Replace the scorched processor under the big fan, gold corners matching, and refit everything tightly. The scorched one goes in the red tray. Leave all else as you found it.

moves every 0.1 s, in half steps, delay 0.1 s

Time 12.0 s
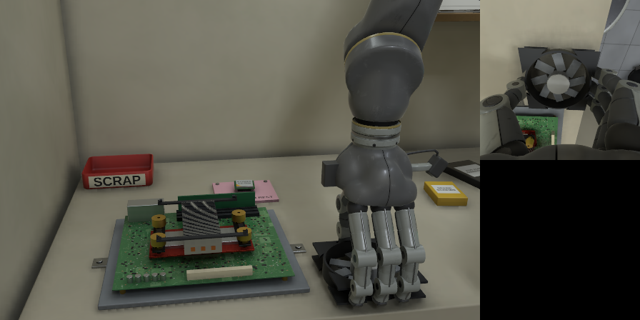C520 R541592399500600500513500401110t500429676i530560678m500562678r470560678e579432396

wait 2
R500500500t500530501i500485500m500483500r500485500
Rt500511501i500495500m500494500r500495500
Rt500499500i500501500m500501500r500501500
Rt500498500i500502500m500502500r500502500
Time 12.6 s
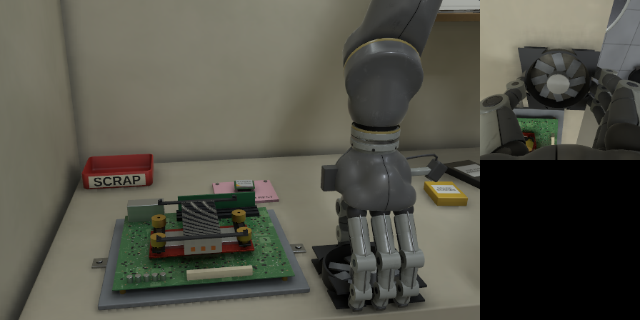C520 R541593399500600500513500401112t500428676i530561678m500563678r470561678e578433397

Rt500497500i500503500m500503500r500503500
Rt500497500i500504500m500504500r500504500
Rt500491500i500514500m500511500r500514500
Rt500491500i500517500m500513500r500515500
Rt500495500i500512500
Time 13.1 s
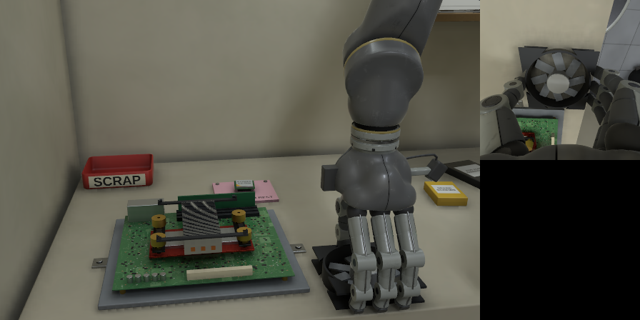C520 R541593399500600500513500401122t500423676i530567678m500568678r470567678e578433397

hold
Rt500502500
hold
hold
hold
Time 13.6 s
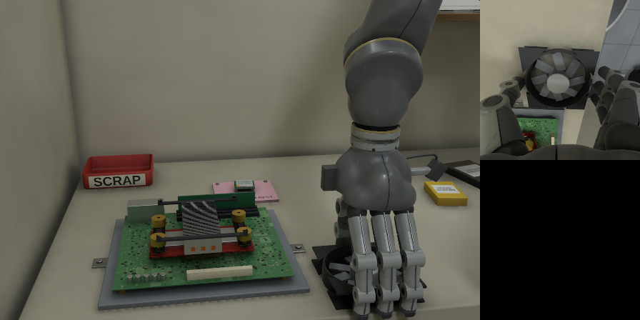C520 R541593399500600500513500401135t500419676i530579678m500578678r470578678e578433397

R501484502
R501466502
R502458499
R502462499
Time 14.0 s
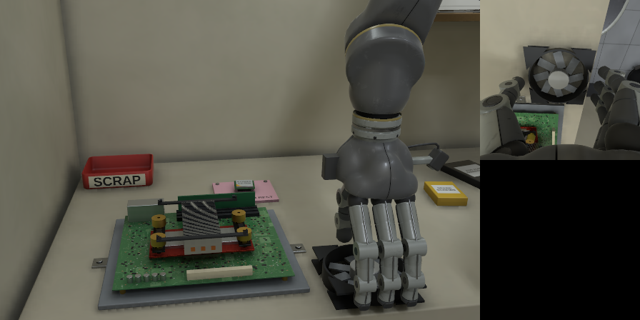C520 R541588400500600500513500401136t500419676i530579678m500578678r470578678e582430396

R500478500
hold
hold
hold
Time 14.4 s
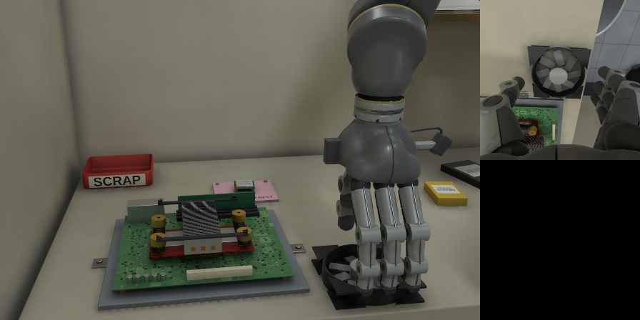C520 R541584400500600500513500401136t500419676i530579678m500578678r470578678e588428395

hold
Rt500498500i500508498m500502500r500508499
Rt500494501i500521494m500506501r500518495
Rt500491501i500535486m500510500r500534487
Rt500491500i500536483m500510500r500534483
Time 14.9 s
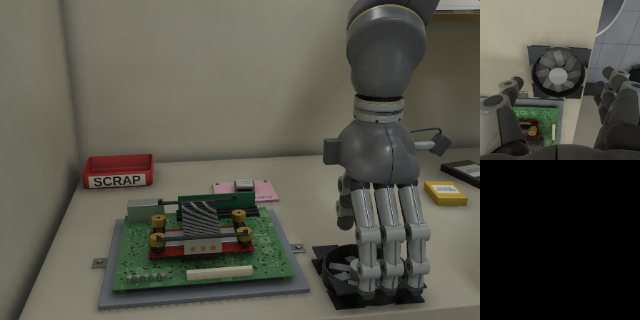C520 R541584399500600500513500401144t500416676i530591675m500583678r470590676e587428395

Rt500493500i500526484r500525486
Ri500513490
Ri500504496r500506496
Ri500505496r500505496
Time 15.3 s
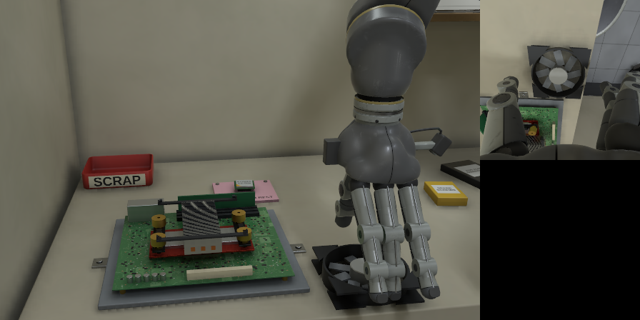C520 R541584399500600500513500401152t500407676i530620661m500591678r470620660e587428395

R500496500t500505500m500496500r500504497
R500484500t500513500m500488500
R500470500m500488500
R500462500t500509499m500489500
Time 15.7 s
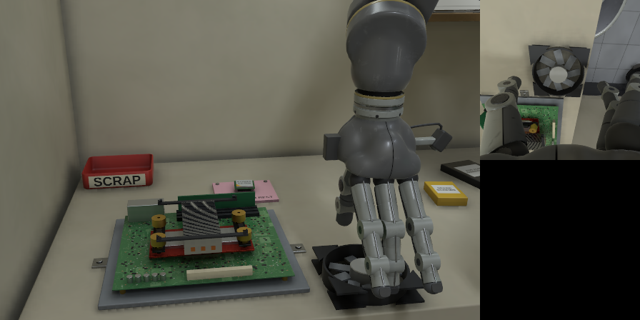C520 R541582399500600500513500401144t500415677i530624657m500583679r470625657e589427394

R498462501500502500500t500508499m500489500
R495466503t500507500m500489500
R492468506499504498500t500507500m500489500
R485472510497508500500t500507500m500489500
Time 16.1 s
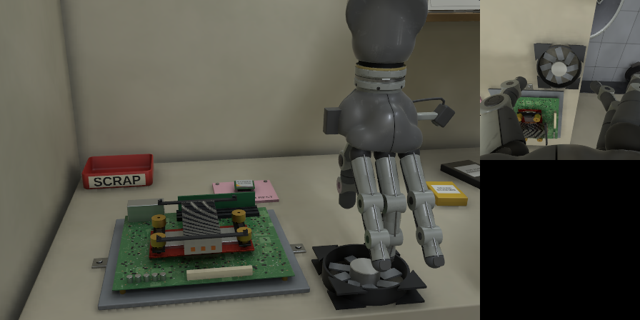C520 R541574400500600500512500401122t500424676i530625657m500569678r470625657e597424391

R474478516496512501500t500507500m500489500
R466486521493516500500t500507500m500489500
R460490526492518499500t500508499m500489499
R458492527492520499500t500509500m500489500
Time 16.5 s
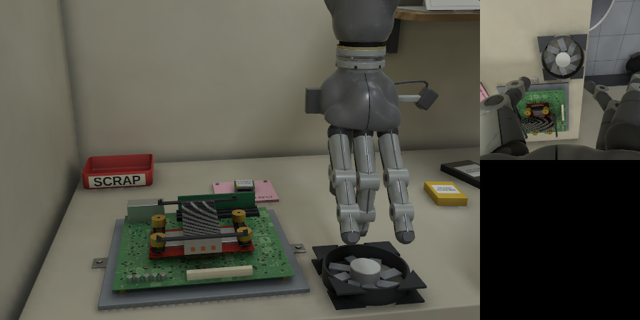C520 R534569404500600496501496400102t500432677i530625657m500556678r470625657e597424392

R456494528491520501500t500509499m500488500
R456496528491520501500t500509499m500488500
R456494528491522501500t500509500m500488500
R456494528491522501500t500509500m500488500
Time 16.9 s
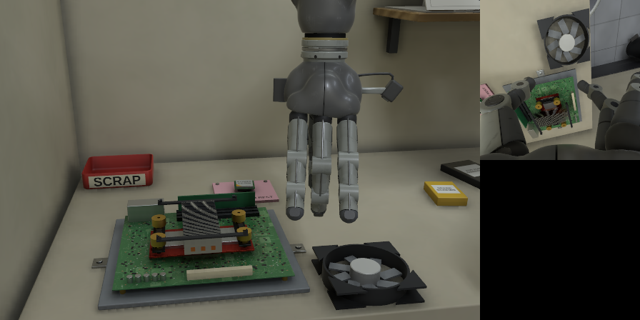C520 R525568410499599489485489402078t500441676i530625657m500543678r470625657e592427398

R458494527492520503500t500510500m500488500
R456494528492520503500t500512500m500488500
R456494528492522503500t500512500m500495500
R456494528492522503500t500512500m500495500
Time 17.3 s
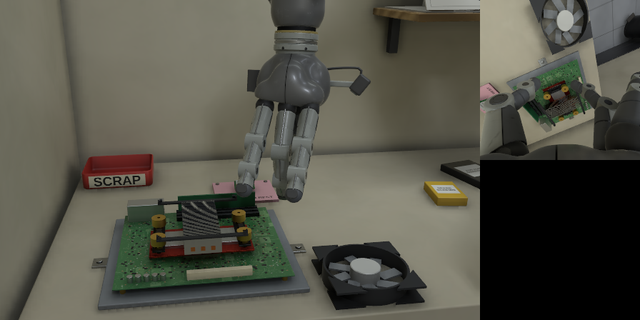C520 R515566416495598483469483406053t500452676i530625657m500529678r470625657e587430404

R458494527492520506500t500512500m500496500
R458496527492520506500t500512500
R458494527493520505500t500512500m500498500e480514514
R459498524493520505500t500503499i500499501m500493498
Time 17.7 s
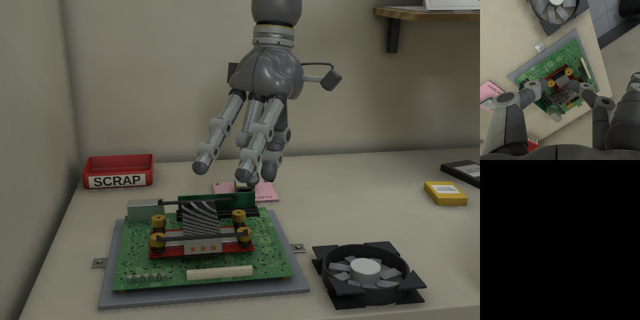C520 R505565422489597478455476414036t500466676i530625657m500525678r470625657e583434409

R463502521493518505500t500513496i500496503m500478492r500497503
R477510516495512503500t500502499i500499500m500497499r500499500
R487516509498506504500t500513497i500498502m500487495r500498502
R493524505t500499502i500503498m500513504r500502498
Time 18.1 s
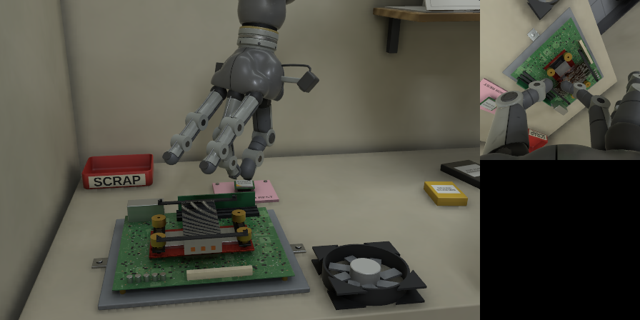C520 R498566426484596476446471421016t500474674i530622659m500513674r470623659e579437412

R497528502501502502500
R498528501
R500526500500500500500r500502498
R502514499m500502501
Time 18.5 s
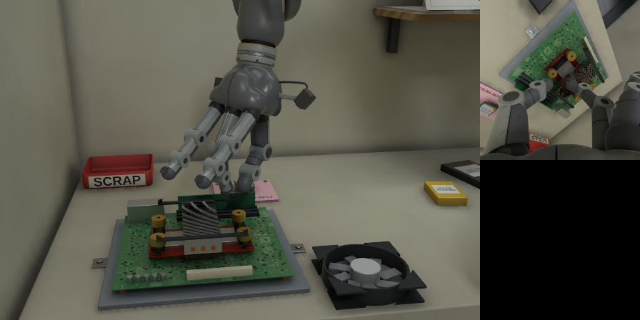C520 R497572427483596476446471421026t500474676i530624658m500523677r470622659e576439415

hold
R500500500
hold
hold
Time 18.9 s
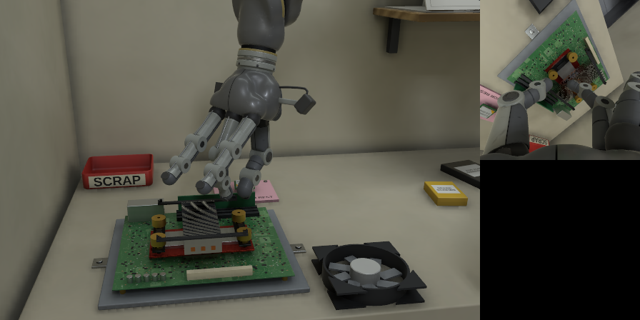C520 R497574427483596476446471421028t500474676i530623658m500525678r470622659e575440415

hold
R504514499500508500500
R507528500500516500500
R507534500500520500500
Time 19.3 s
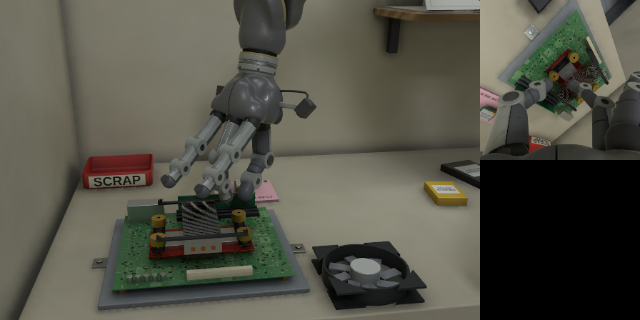C520 R498576427483596476442471424028t500473676i530623658m500525678r470623659e575440416

R504532502501520502500
R503530500500518500500
R502526499500516500500
R500516500
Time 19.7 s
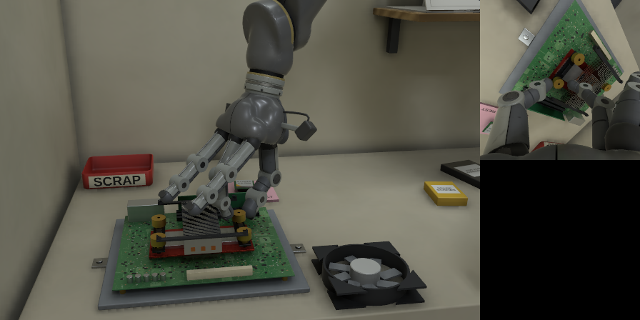C520 R498583427479596479432471433028t500473676i530623658m500525678r470623659e573442416

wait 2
Rm500501500
Rt500504500m500496500r500502498
Rt500505500m500495500
hold
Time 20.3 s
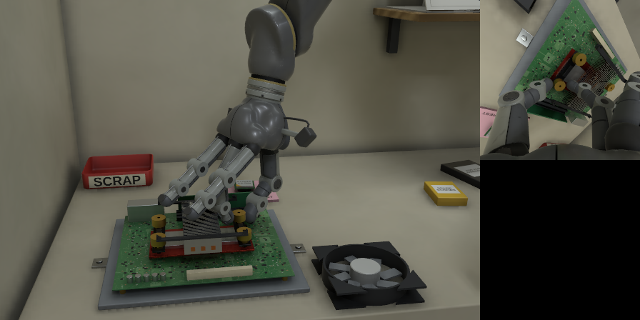C520 R498584427479596480431471434025t500475676i530623658m500522678r470622659e572443417

Rt500499500m500495500
Rt500506498m500491497
Rt500519492i500498502m500472487r500499500
Rt500532485i500494505m500457474r500496503
Rt500535482i500491508m500453469r500493506
R500498500500496500500i500491507m500453469r500494504
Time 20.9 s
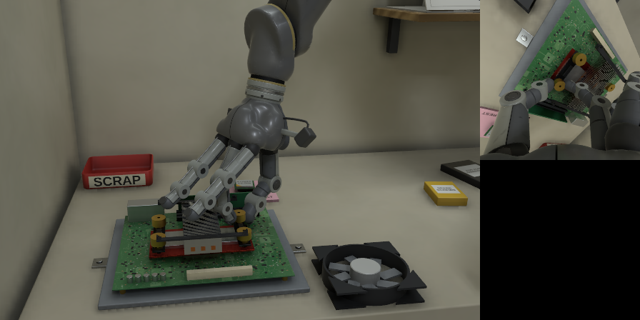C520 R498584427479596480431471434016t500478675i530622660m500517677r470617663e572443417

R498498501500476500500i500492506m500452469r500495503
R498498501500456500500t500532484i500493505r500496503
R498498501498446501500r500492505
R497498500498448501500
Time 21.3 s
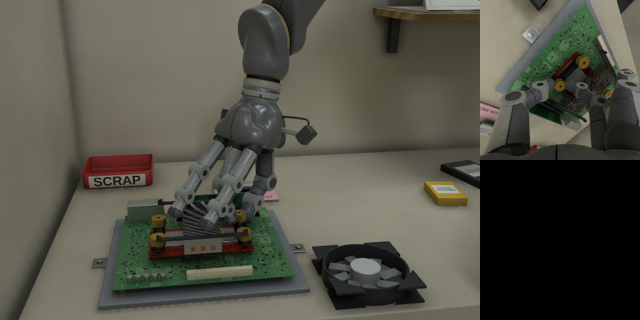C520 R498585427483596477443472422015t500479674i530609670m500517677r470610668e571445419

R497498500498468501500i500501499r500497502
Rr500497501
hold
hold
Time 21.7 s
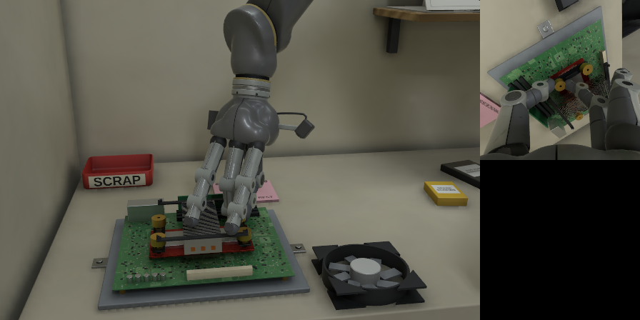C520 R498585427489596473465471411015t500479674i530605672m500517677r470605672e570447422

Rt500517493i500503498m500473487r500501500
R502498499500506500500t500499500i500501499m500499500r500503499
R502498499500524500500t500498500m500501500e502490486
R502498499498544501500t500498500m500502500
